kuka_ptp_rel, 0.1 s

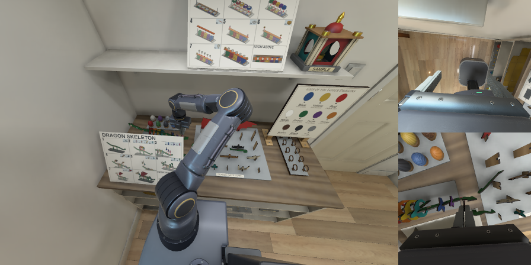R joints -39 -41 -90 103 -57 68 -115, 117 -594 148, 0 1 -100, -97 22 0, 3. L joints -15 12 2 98 -20 77 23, 409 175 323, 0 0 -100, 0 -100 0, 110. Torso joints 531. Base. Head -86 49. Camera -23 -79 761, 5 -65 -76, -100 -7 0

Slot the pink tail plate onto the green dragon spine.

R: PTP_REL {A1 -1.25, A2 -0.63, A3 -0.73, A4 -0.45, A5 -0.67, A6 0.23, A7 -1.30}
R: GRIP(0.0)
